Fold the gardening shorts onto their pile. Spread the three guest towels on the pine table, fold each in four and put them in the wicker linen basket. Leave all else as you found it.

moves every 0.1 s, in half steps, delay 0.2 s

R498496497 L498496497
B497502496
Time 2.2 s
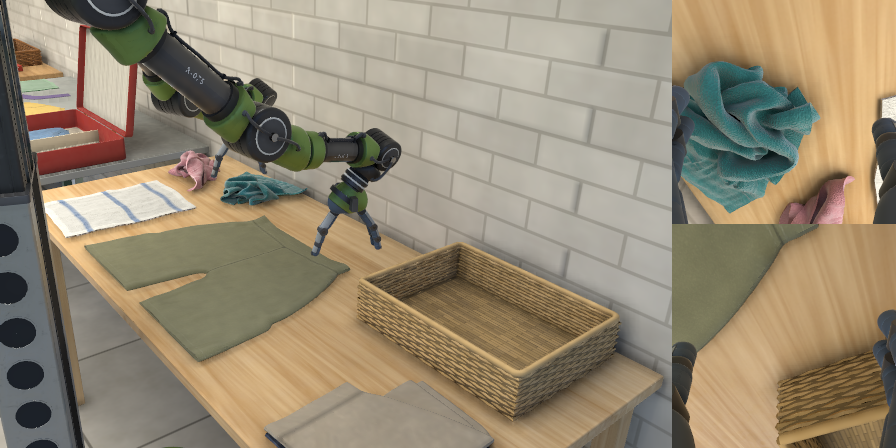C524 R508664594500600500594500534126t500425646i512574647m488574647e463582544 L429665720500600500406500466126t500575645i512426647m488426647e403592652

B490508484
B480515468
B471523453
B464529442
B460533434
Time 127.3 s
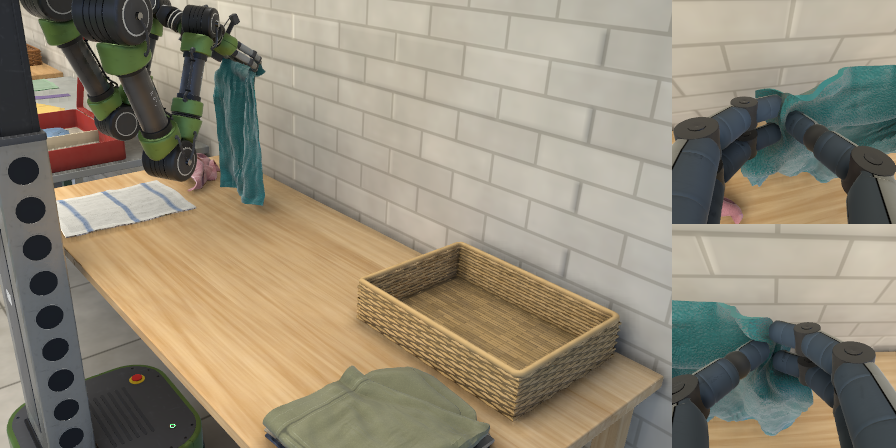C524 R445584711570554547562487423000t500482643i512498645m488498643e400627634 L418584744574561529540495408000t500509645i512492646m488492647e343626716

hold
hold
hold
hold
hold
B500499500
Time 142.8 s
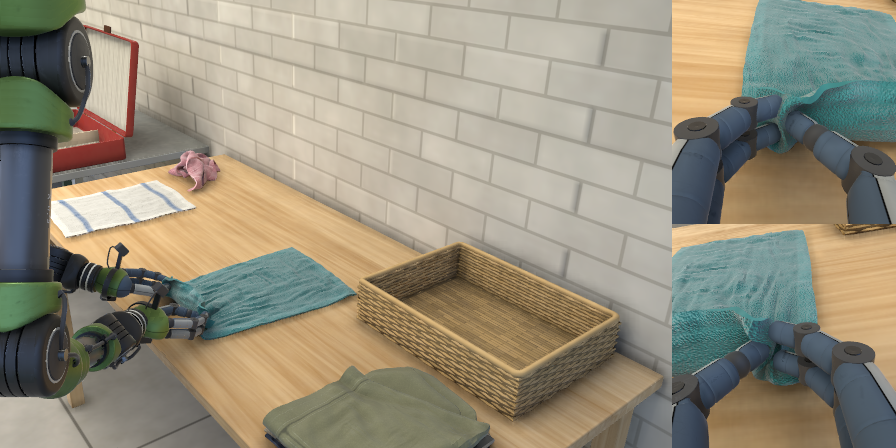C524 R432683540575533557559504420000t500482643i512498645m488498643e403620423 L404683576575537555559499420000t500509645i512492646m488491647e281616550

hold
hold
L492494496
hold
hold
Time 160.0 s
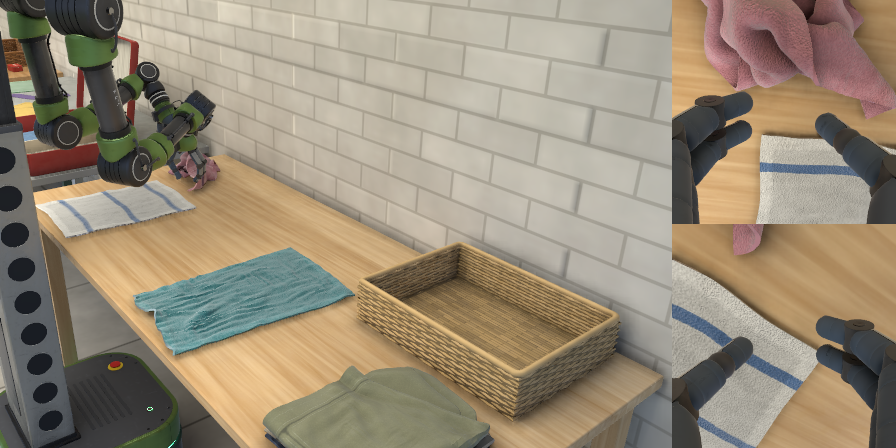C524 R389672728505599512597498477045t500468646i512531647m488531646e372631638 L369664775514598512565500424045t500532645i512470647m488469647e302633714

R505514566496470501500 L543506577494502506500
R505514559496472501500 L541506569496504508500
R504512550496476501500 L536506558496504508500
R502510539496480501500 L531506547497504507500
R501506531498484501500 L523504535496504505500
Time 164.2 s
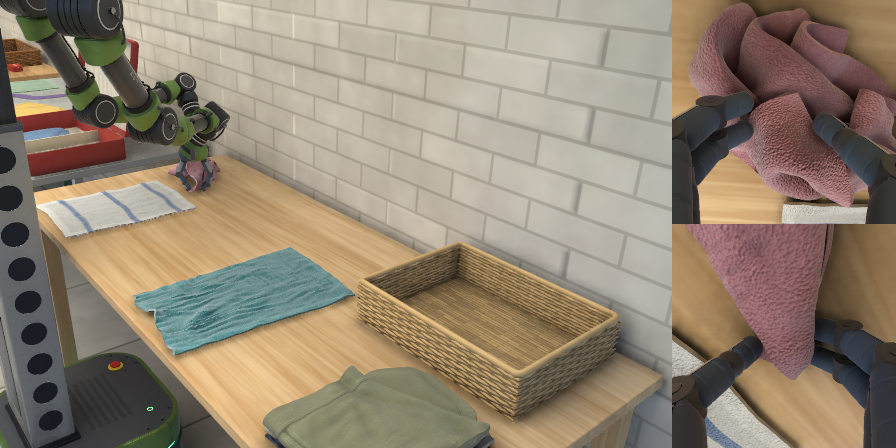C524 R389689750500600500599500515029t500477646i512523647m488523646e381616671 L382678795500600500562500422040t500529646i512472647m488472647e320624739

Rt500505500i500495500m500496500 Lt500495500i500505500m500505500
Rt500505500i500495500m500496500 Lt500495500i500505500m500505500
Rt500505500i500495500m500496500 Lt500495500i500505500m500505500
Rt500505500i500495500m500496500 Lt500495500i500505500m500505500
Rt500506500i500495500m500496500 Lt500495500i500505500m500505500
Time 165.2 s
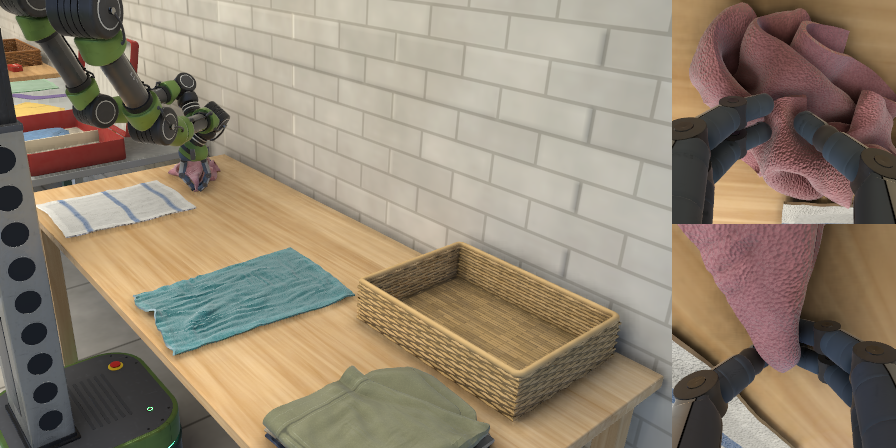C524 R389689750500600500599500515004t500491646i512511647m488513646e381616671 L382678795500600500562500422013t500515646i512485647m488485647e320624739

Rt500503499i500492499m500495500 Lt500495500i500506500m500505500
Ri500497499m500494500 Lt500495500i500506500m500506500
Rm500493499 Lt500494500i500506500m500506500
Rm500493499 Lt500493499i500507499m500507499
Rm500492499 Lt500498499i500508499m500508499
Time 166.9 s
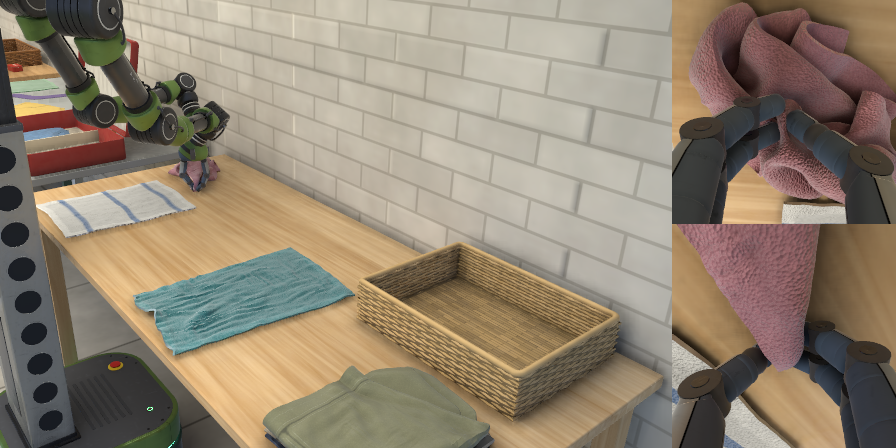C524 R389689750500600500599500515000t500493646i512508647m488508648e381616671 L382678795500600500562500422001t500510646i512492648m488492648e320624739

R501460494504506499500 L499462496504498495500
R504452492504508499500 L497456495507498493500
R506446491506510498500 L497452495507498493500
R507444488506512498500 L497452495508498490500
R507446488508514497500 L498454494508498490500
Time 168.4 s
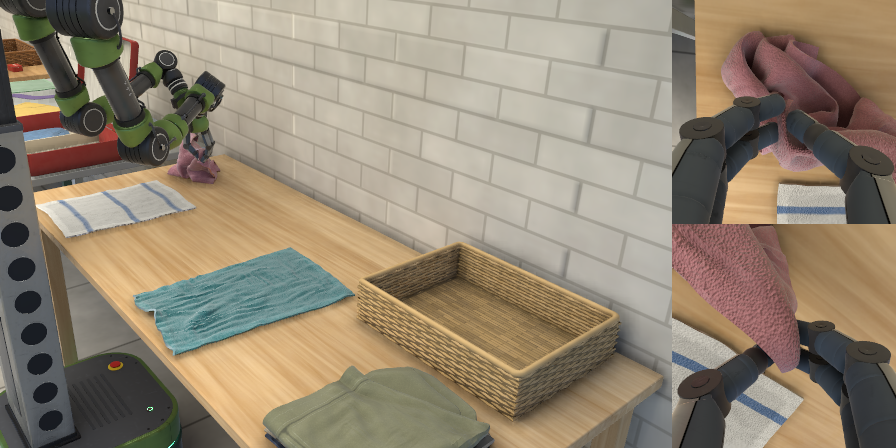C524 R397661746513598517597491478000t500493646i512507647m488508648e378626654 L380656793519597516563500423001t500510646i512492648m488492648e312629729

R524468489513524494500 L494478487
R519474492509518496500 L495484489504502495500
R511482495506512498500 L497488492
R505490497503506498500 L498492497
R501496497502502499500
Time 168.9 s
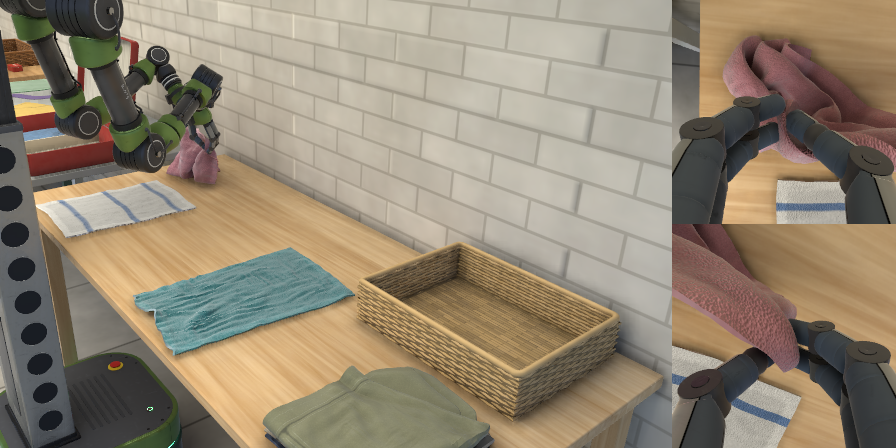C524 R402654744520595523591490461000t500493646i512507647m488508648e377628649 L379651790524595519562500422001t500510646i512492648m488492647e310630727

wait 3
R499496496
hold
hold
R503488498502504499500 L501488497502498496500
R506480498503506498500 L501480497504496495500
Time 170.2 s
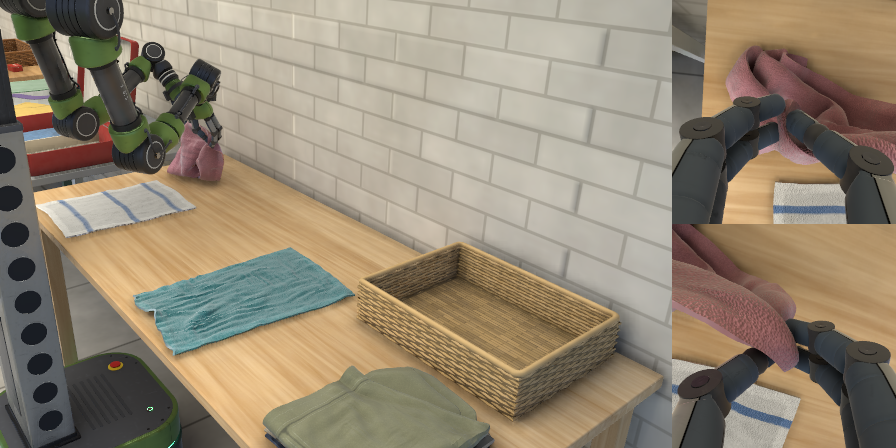C524 R405648745526593526587489453000t500493646i512507647m488508648e377628649 L379645790529593524564500423001t500510646i512492648m488492647e309631725

R524434496517520489500 L507436493513502487500
R524430496518520488500 L506432491512502485500
R523430495518520488500 L508430490513502484500
R523428492520518487500 L508430490513500484500
R523428492520516487500 L508432490515500483500
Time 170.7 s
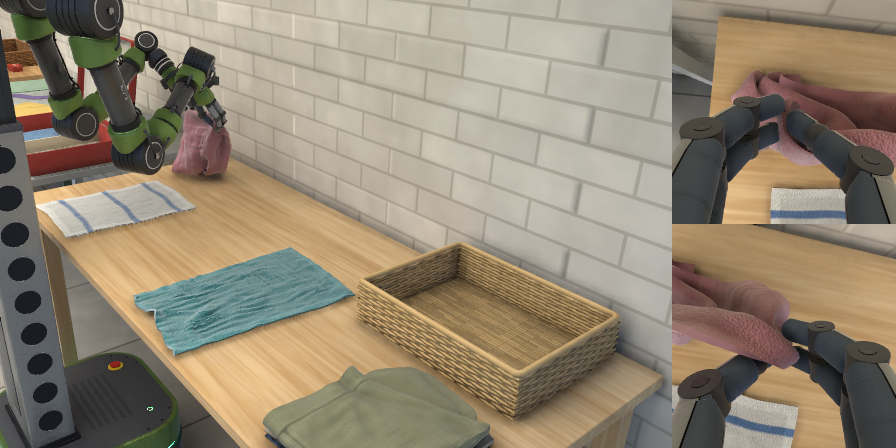C524 R410634745537587532579488440000t500493646i512507647m488508648e376628648 L381632789538587531563500422000t500510646i512492648m488492647e309631725

R522428490522514486500t500528483 L510432489515500483500
R522430490522512486500 L510432489517500482500
R521430489522512486500 L510430489516500480500
R521430489522510486500 L510430489516500480500
R520430487522510483500 L508432487516500480500
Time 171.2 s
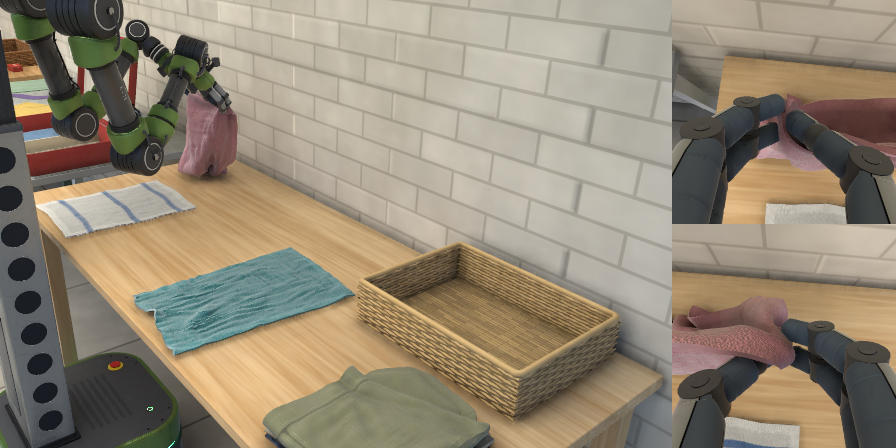C524 R415621744548579539572491431000t500493646i512507647m488508648e376629647 L383620788548579539563501422000t500510646i512492648m488492647e309631725

R522430486522508483500 L508432487517500479500
R522430486524508482500 L510432486517502479500
R521428484524506482500 L510432486516504477500
R522428483524506482500 L512432485516504477500
R522428483524504482500 L512432485515506476500
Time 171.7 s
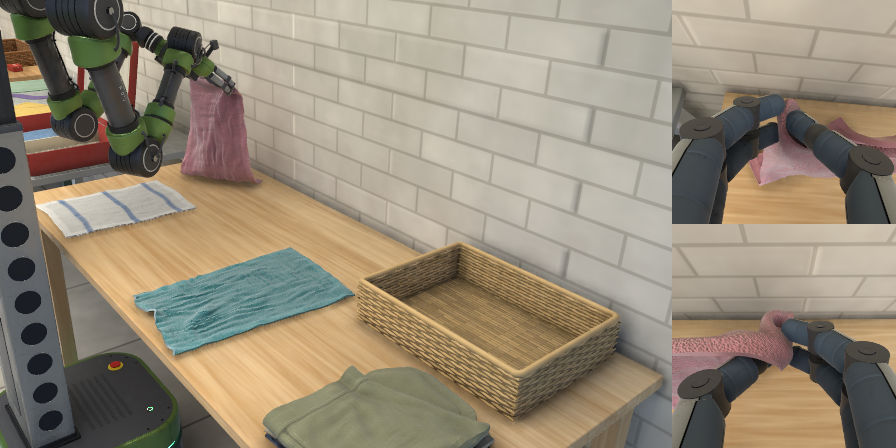C524 R420605742560564548566495425000t500493646i512507647m488508648e375629645 L386604785560564548562500422000t500510646i512492648m488493647e309631724

R522430483524504482500 L513432484515508476500
R521430481523504480500 L512434485515510476500
R520434480523504480500 L513436487513510477500
R518438481521502481500 L511440488512510478500
R515446483518502483500 L511448488512508478500
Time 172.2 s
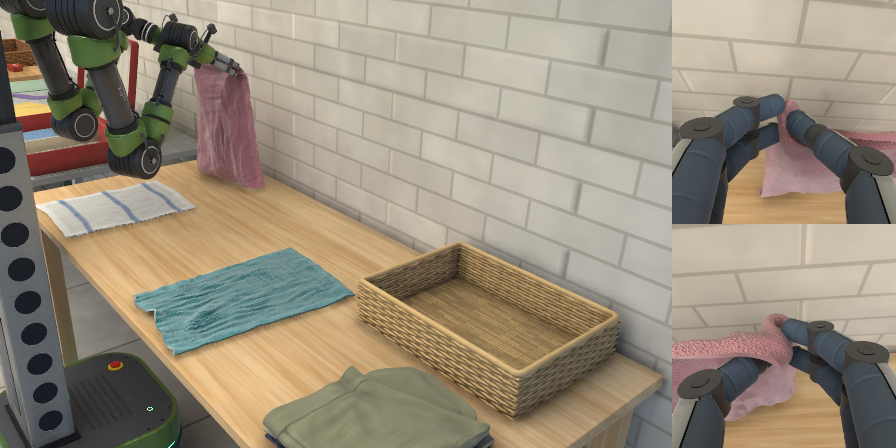C524 R424592739568548555564498423000t500493646i512507647m488508648e375630644 L389591783571549550558498419000t500510646i512492648m488493647e309631724

R513452484516502485500 L511454491511504481500
R512460485513502487500 L510464493511500483500
R508466487510500489500 L507470496511496488500
R506478491507500493500 L503482498
L502490499505496497500
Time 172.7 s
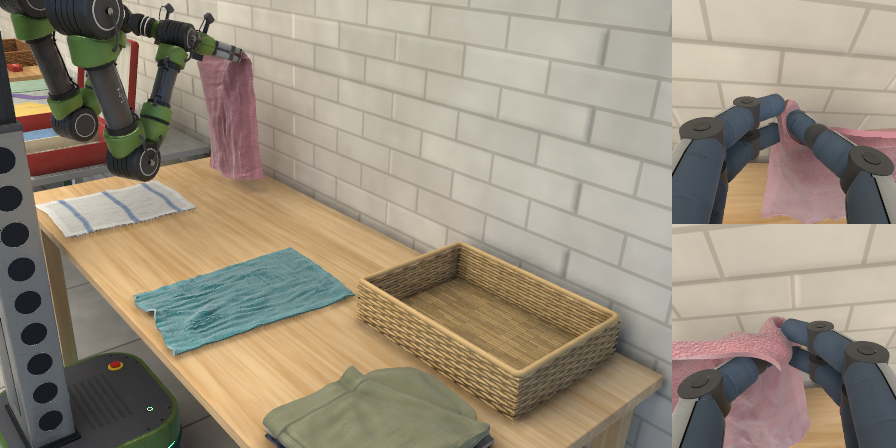C524 R428581736574533559562500422000t500493646i512507647m488508648e375630642 L392581781579533551555497417000t500510647i512492648m488493647e309631724

R502494496
hold
R501496497500500500500
hold
R499498496
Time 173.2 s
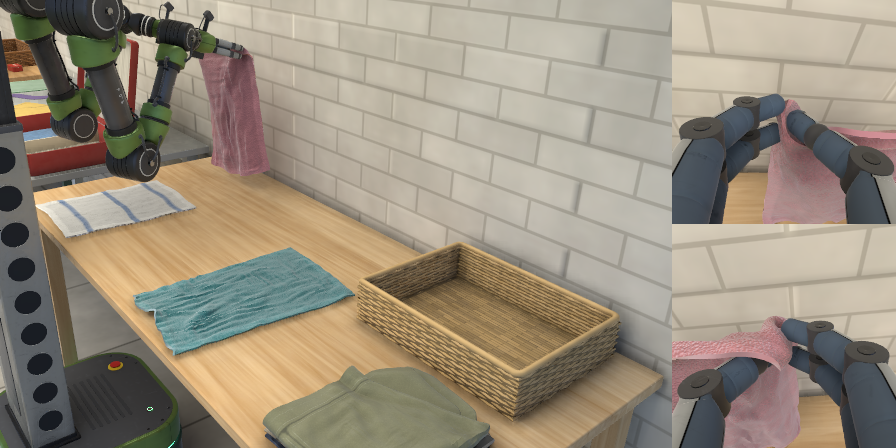C524 R428580736574531559562500422000t500493646i512507647m488508648e375630641 L393580780579531553556497418000t500510646i512492648m488493647e309631723

hold
hold
hold
hold
R498496501 L498500497
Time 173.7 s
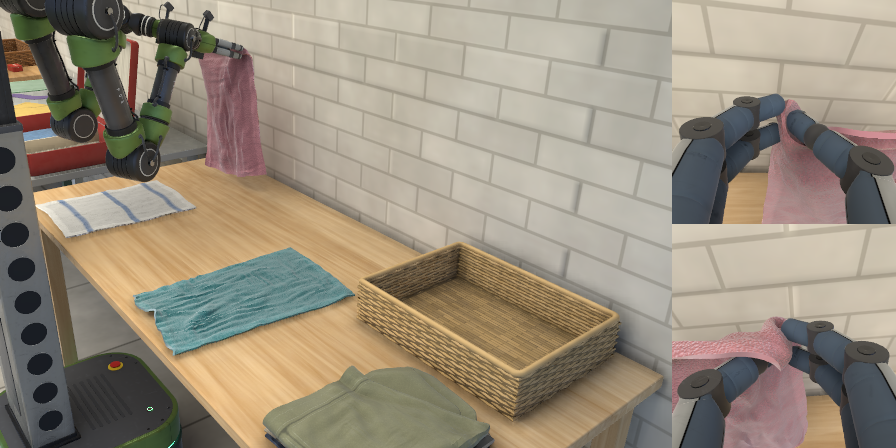C524 R428580736575531559562500422000t500493646i512507647m488508648e375630641 L393579780579531553556497418000t500510646i512492648m488493647e309631723

R497496502 L499500496
R497496502 L499500496
hold
R497498499
hold
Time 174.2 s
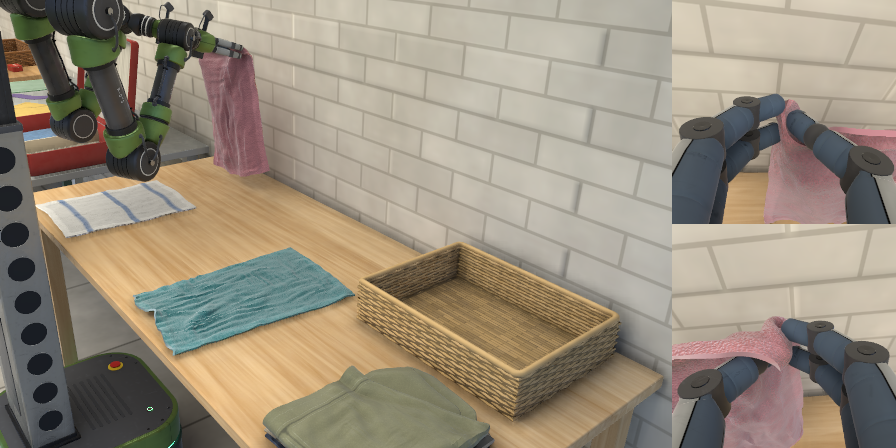C524 R428580737575531559562500422000t500493646i512507647m488508648e375630642 L393580780579531553557497418000t500510646i512492648m488493647e309631723

hold
hold
B498499500
B492494500
B484486500
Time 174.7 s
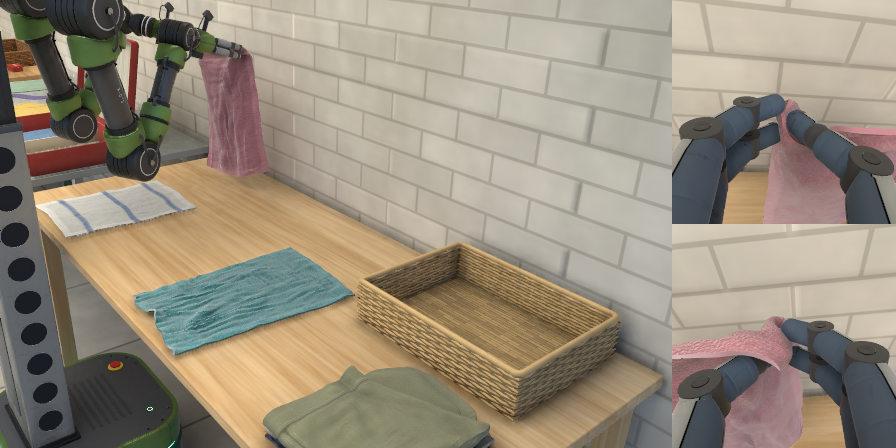C524 R427580737574531559562500422000t500493646i512507647m488508648e375630642 L393580780579531553557497418000t500510646i512492648m488493647e308631723

B475478500
B467472501
B460466501
B455462500
B452459500
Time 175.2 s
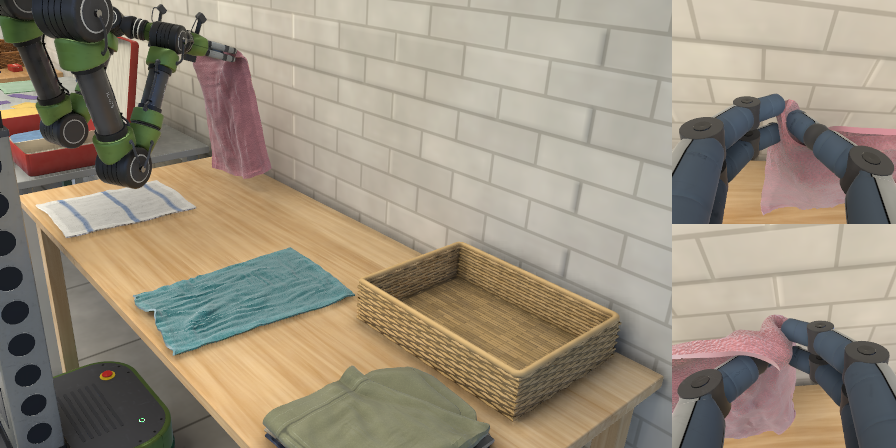C524 R424580722574531559562500422000t500493646i512507647m488508648e372630629 L390580765579531553557497418000t500510646i512492648m488493647e306631710

B450457501
B450457501
B451458500
B453460500
B457463501
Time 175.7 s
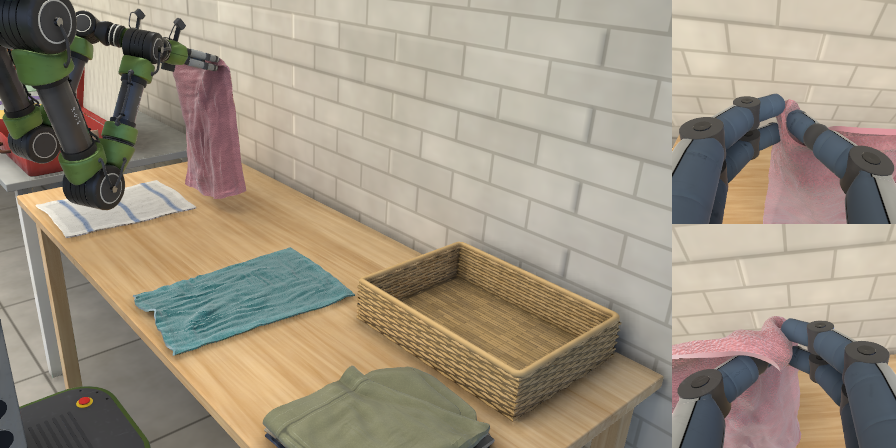C524 R417580684574531560563500422000t500493646i512507647m488508648e365630589 L382580727579531553557497418000t500510646i512492648m488493647e298631670

B463468501
B470474500
B477481500
B486488500
hold
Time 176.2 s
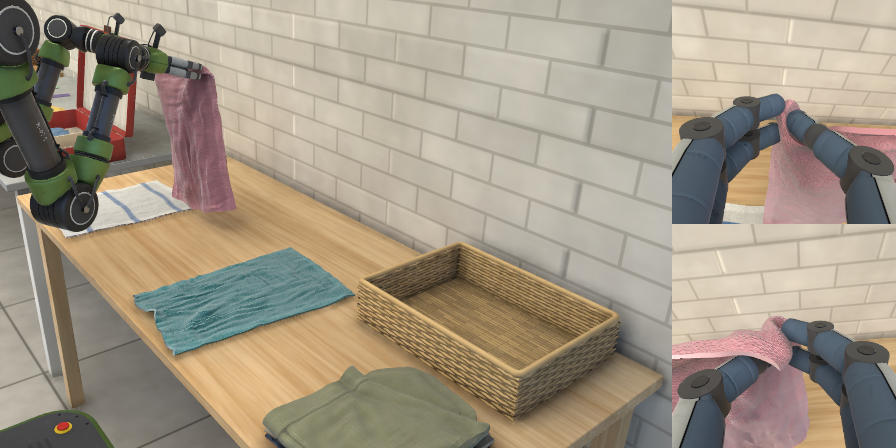C524 R412580660574531560563500422000t500493646i512507647m488508648e361630568 L378580703578531554557498418000t500510646i512492648m488493647e294631649

hold
hold
hold
hold
hold
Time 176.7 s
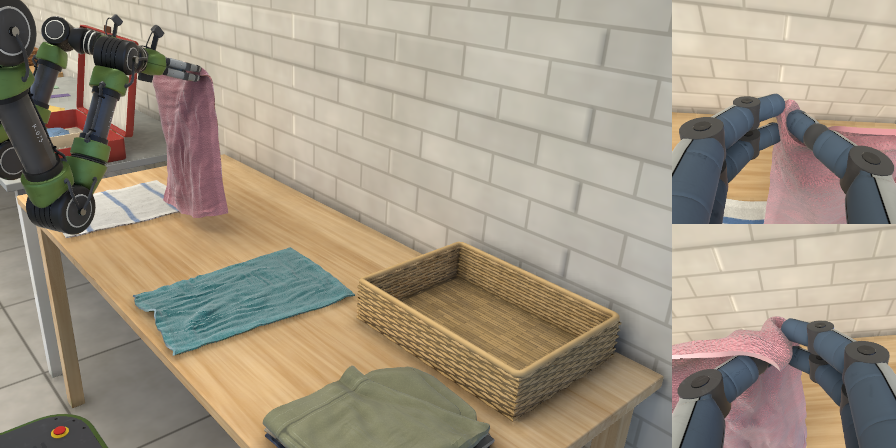C524 R412580660574531560563500422000t500493646i512507647m488508648e360630564 L378580703578531553557497418000t500510646i512492648m488493647e293631644

hold
hold
hold
hold
hold
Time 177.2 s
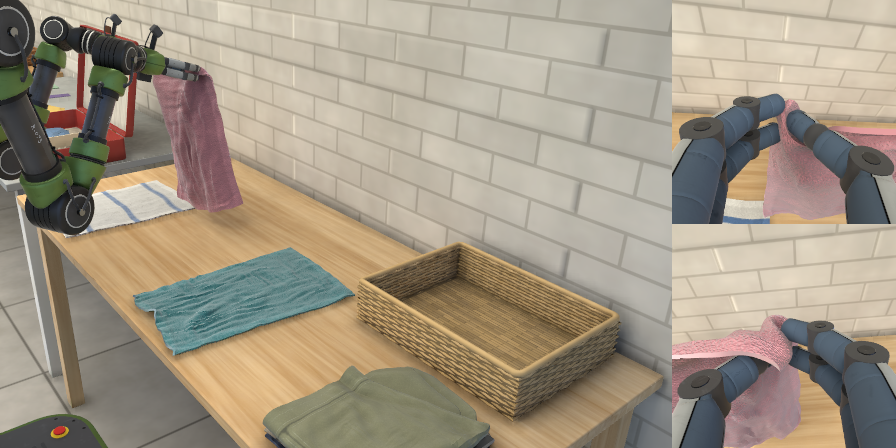C524 R412580658574531560563500422000t500493646i512507647m488508648e360630563 L377580701578531554557497418000t500510646i512492648m488493647e293631644

hold
hold
hold
hold
hold
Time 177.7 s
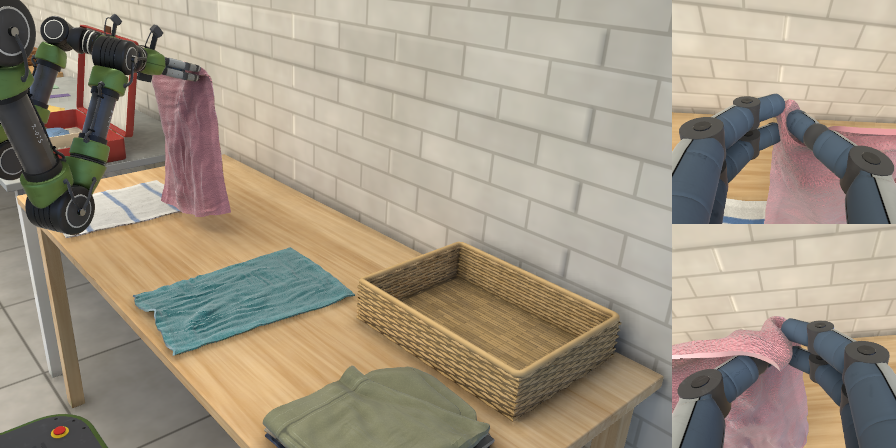C524 R412580658574531560563500422000t500493646i512507647m488508648e360630563 L377580701579531554557497418000t500510646i512492648m488493647e293631644

hold
hold
hold
hold
hold
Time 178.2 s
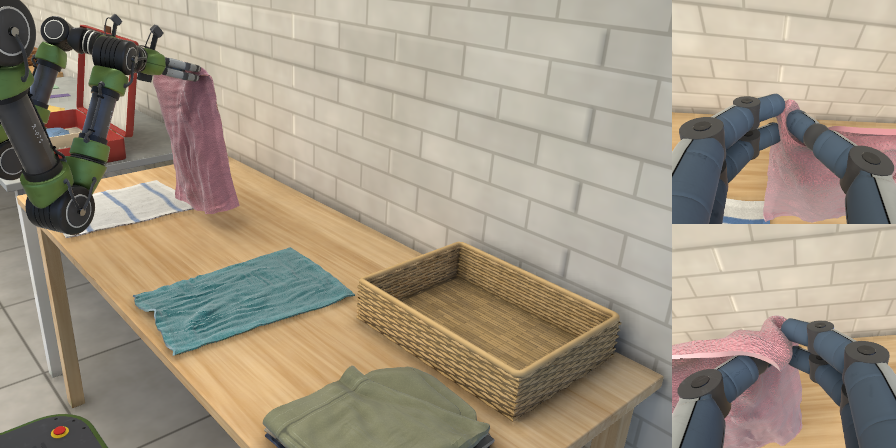C524 R412580659574531560563500422000t500493646i512507647m488508648e360630563 L377580701578531554557497418000t500510646i512492648m488493647e293631644

hold
hold
hold
hold
hold
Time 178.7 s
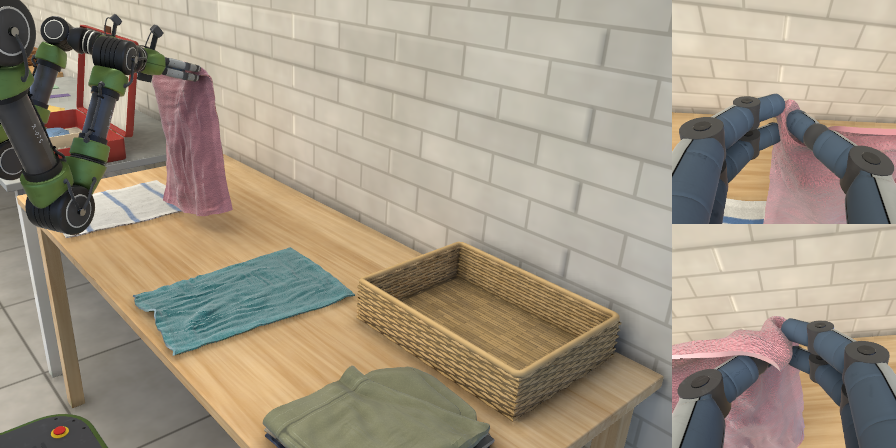C524 R412580659574531560563500422000t500493646i512507647m488508648e360630563 L377580701578531554557497418000t500510646i512492648m488493647e293631644

hold
hold
hold
hold
R507496500 L508496502499502498500
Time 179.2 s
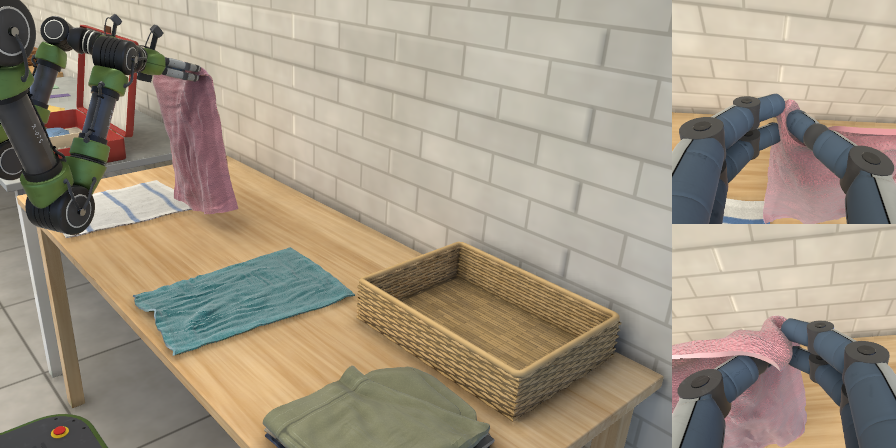C524 R412580659574531560563500422000t500493646i512507647m488508648e360630563 L377580701578531554557497418000t500510646i512492648m488493647e293631644

R515498505 L516496506499506498500
R525498510502502499500 L525498510
R532498512 L532498512
R539498515 L538498514502498499500
R543498515503500498500 L543496515503496498500
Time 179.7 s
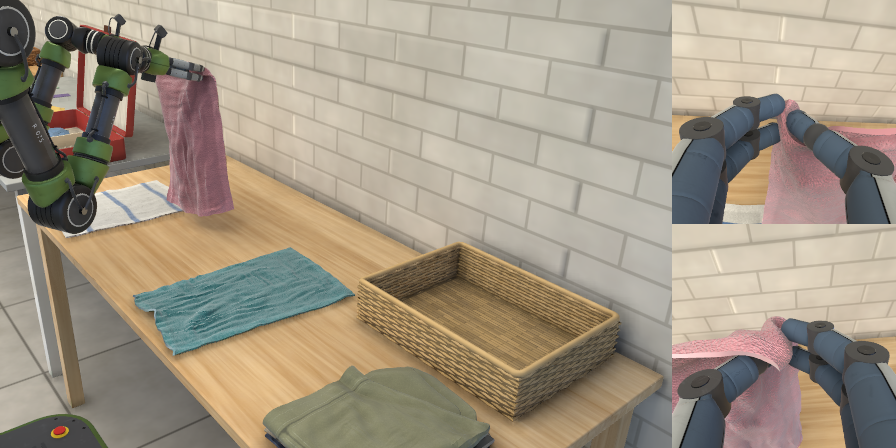C524 R415580660575530559562500422000t500493646i512507647m488508648e361630565 L381580703580531551555497417000t500510646i512492648m488493647e295630646

R547498517 L547498517505494497500
R554496520502500496500 L554498520506494498500
R559498524502500496500 L560498523506494498500
R565498527 L566498524506494498500
R569498529503500498500 L571498528505494497500
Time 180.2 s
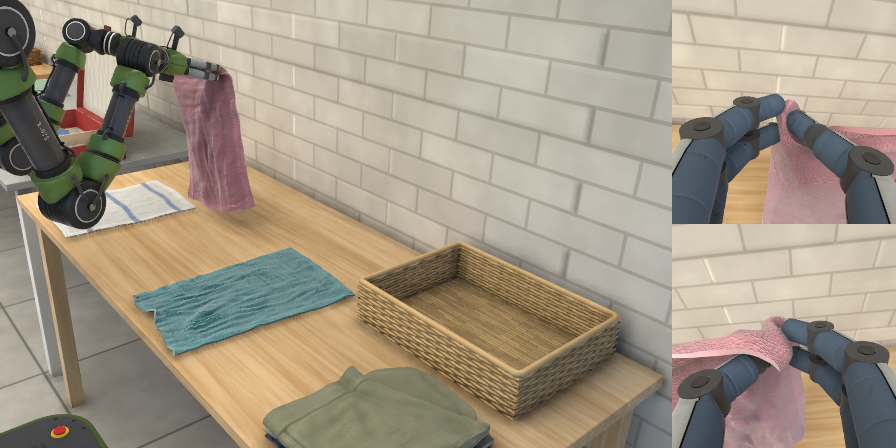C524 R426580665575528559562500422000t500493646i512507647m488508648e366628568 L392580708578529555558498419000t500510646i512492648m488493647e300629649

R574498528503500498500 L574498528505494497500
R576498529505498497500 L576498529
R576500529 L576498529505496497500
R578500528502498496500 L578500528
R579498529502500496500 L579498529505498497500
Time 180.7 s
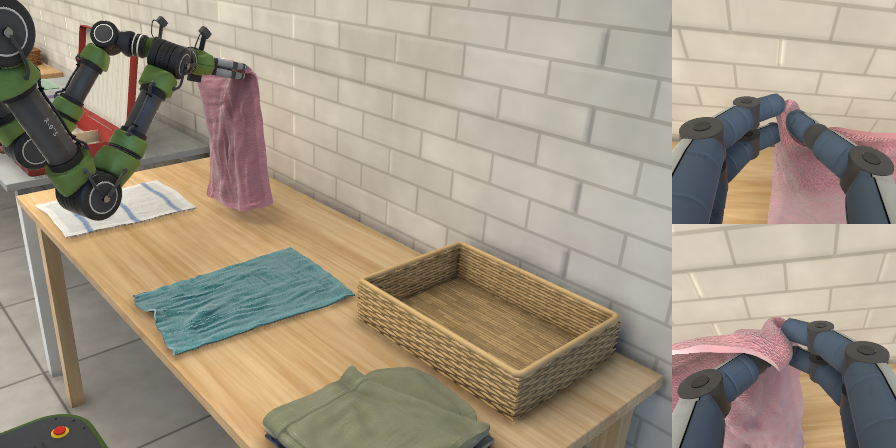C524 R442581672575526561563500422000t500493646i512507647m488508648e374625573 L408581714577525559561500421000t500510646i512492648m488493647e309626653

R580498531502500496500 L580498531
R584498533503500498500 L584498533502498496500
R589498537503500498500 L589498537
R595498538 L595498538
R597498539502502499500 L597498539
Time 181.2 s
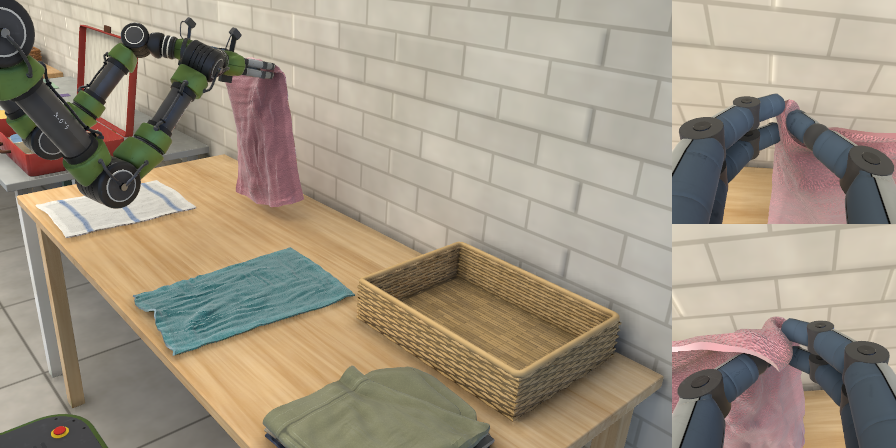C524 R460581679576523561563500422000t500493646i512507647m488508648e383619579 L426581722576523561562500422000t500510646i512492648m488493647e319620658

R597498539 L597498539
R590498535500502500500 L590498535500498500500
R579498529 L579498529
R563498519500502500500 L563498519
R545502506 L543502508
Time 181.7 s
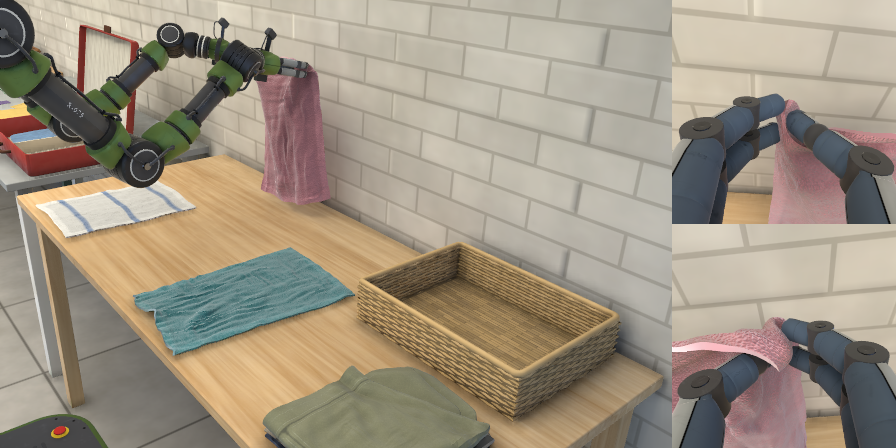C524 R478582687577523560562500421000t500493646i512507647m488508648e392611585 L445582729576522561563500422000t500510646i512492648m488493647e329612663

R523522492498500501500 L523522492499500503500
R505544478498500504500 L503546479496502505500
R487564473496498508500 L487564473496502508500
R475570469496498508500 L476570470494502506500
R465568468496498508500 L466568470494500506500
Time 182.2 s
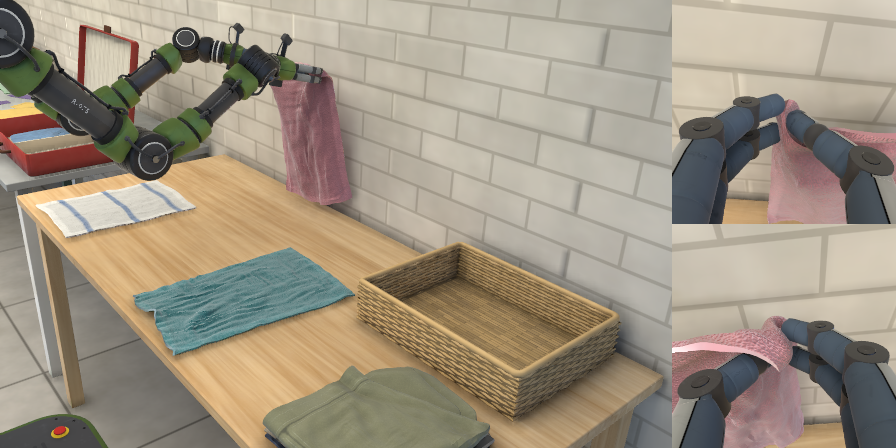C524 R486587687577524560561500421000t500493646i512507647m488508648e397608586 L452587730575525561563500422000t500510646i512492648m488493647e334607664

R461564466494498506500 L459564467494500506500
R454558463494498506500 L454558463494500506500
R452556460496500505500 L450556461494500506500
R448554457496500505500 L447554459494500506500
R445552457497500507500 L445552457496500505500
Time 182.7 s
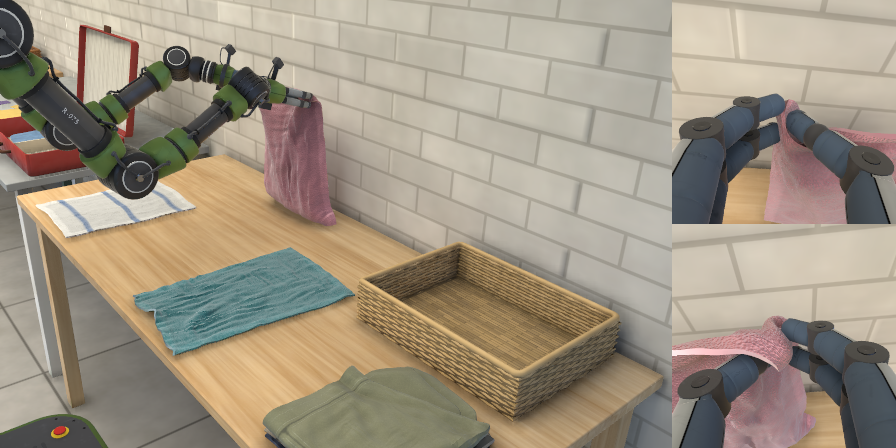C524 R477603679574531559563500422000t500493646i512507647m488508648e389617577 L444603722574531559562500422000t500510646i512492648m488493647e325617657

R442550455496500508500 L443550454496500505500
R440550453 L443550454496500505500
R442548452496500505500 L440550453494500506500
R442548452496500505500 L440550453496500508500
R443548454494500506500 L442550455496500508500
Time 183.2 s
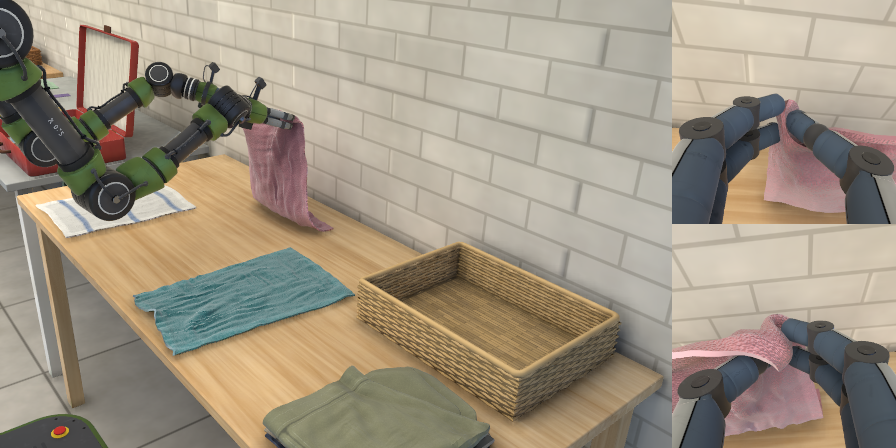C524 R466615670573536558562500422000t500493646i512507647m488508648e378625568 L432615713573536558562499422000t500510646i512492648m488493647e313625649

R444550455494500506500 L444550455
R445550457494500506500 L445550457496500505500
R445552457496500505500 L445550457496500505500
R447550456496500505500 L445550457494500506500
R447550456496500505500 L447550456494500506500
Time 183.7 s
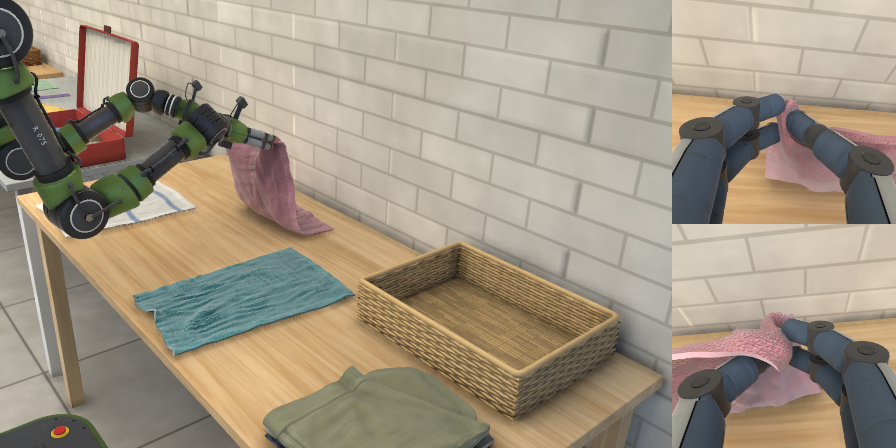C524 R455625662571541557563500422000t500493646i512507647m488508648e369630560 L421625704571540557562500422000t500510646i512492648m488493647e303630642

R447550456496500505500 L447550456496500505500
R445550457496500505500 L447550459496500505500
R445550457496500505500 L447552459
R445550457496500505500 L445550457498500504500
R445550457 L444550455498500504500
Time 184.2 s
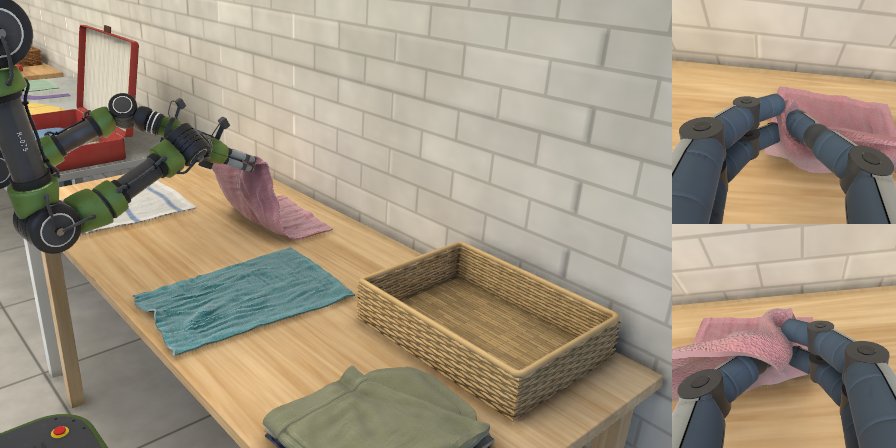C524 R443638652570545556563500422000t500493646i512507647m488508648e356633547 L409637694570545556562500422000t500510646i512492648m488493647e289633632

R444548455498500504500 L444548455498500504500
R444548455 L444548455
R444548455499500503500 L444548455497500502500
R444546455499500503500 L444546455
R443546454 L443546456498500504500
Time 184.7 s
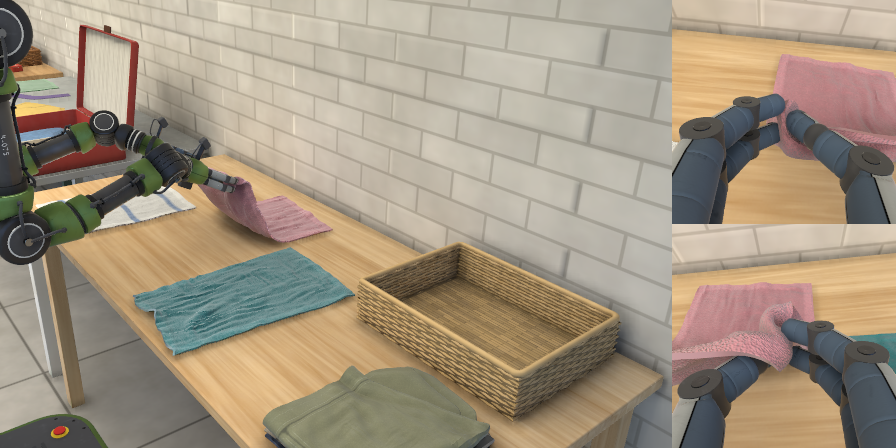C524 R431649643569548555563500422000t500493646i512507647m488508648e346633536 L397649685569548555562500422000t500510646i512492648m488493647e275633623

R443544454499500503500 L442546455
R443544454 L442544455
R443542454498500501500 L440542453498500501500
R442542452498500501500 L442542455
R440542453498500504500 L442542452498500501500
